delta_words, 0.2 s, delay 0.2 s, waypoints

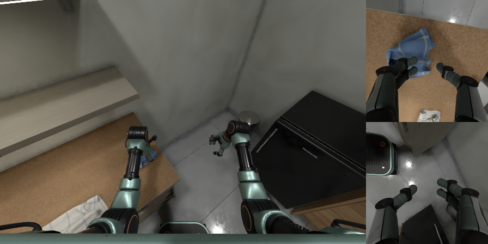R 177 701 395, -27 95 14, -12 -18 98, 40, tips 0 -29 145, 12 28 146, -12 28 146. L -204 717 353, -6 100 6, 67 9 -73, 37, tips 0 28 145, 12 -27 147, -12 -27 146. Base. Head 0 50. Camera 1593, 0 77 64, 100 0 0

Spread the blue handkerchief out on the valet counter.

R right 0 tipaway 0 open 1t500498500i500500500m500500500 L left 26 down 21 near 5 tipaway 4 ccw 3 tipleft 4t500500500i500500500m500500500 B500500500 E497501
